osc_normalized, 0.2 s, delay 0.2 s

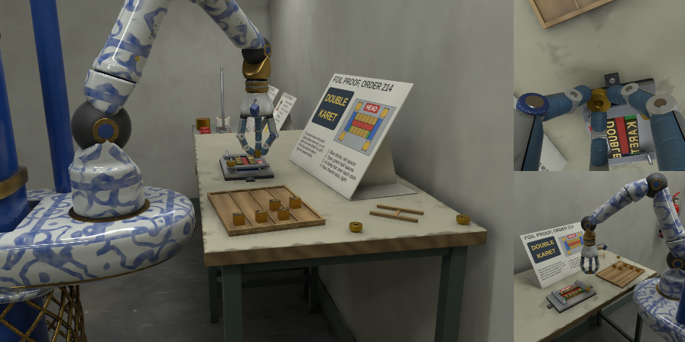R 401 248 91, -1 -1 -100, -75 67 0, 20, tips 0 -18 146, 15 8 146, -16 9 146. Base. Camera 236 -938 359, 13 96 -26, 99 -14 -2

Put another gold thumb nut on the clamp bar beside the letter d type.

[0.040, 0.103, -0.001, -0.005, 0.003, 0.588, 0.94, 0.000, 0.000, 0.000, 0.000, 0.000, 0.000, 0.000, 0.000, 0.000, 0.000, 0.000, 0.000]
